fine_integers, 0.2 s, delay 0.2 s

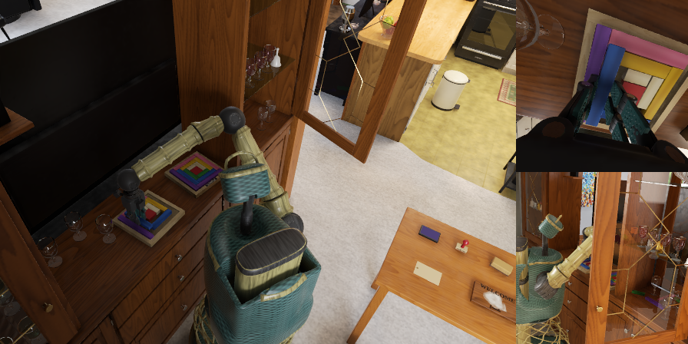R 394 335 974, 0 -1 -100, 48 -88 1, 23. Base. Camera -716 497 2307, 59 -40 -70, -50 -86 8
39364,33469,97369,30331,7679,9,2276,0,0,0

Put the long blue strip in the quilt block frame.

39182,33441,97172,30331,7676,10,1707,6,0,1
